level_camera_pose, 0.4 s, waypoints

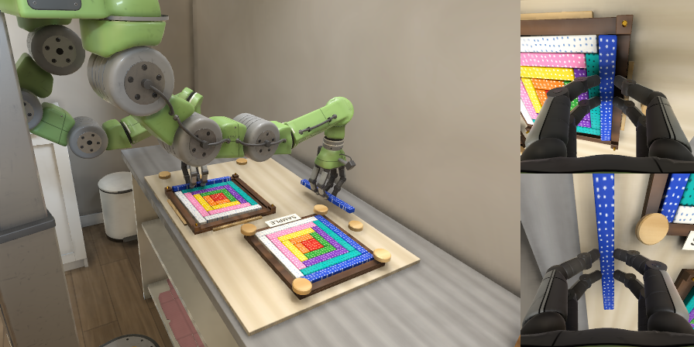R 230 533 1030, 0 100 1, -82 0 -57, 17, tips 19 -17 146, 18 16 146, -18 16 146, -18 -16 146. L -182 548 1088, 8 99 -15, -48 17 86, 16, tips 18 15 146, 18 -17 146, -18 -17 146, -18 16 146. Base. Camera 594, 2 42 91, 100 -5 0
R558633508500600501418500443017t500500500i500500500m500500500r500500500 L454637522508599485452517586016t500500500i500500500m500500500r500500500 B500500500

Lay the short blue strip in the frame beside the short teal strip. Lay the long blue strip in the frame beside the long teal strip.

R557631508500600501418500443002t500509497i500488496m500486495r500515494 L455637522508598484450518585003
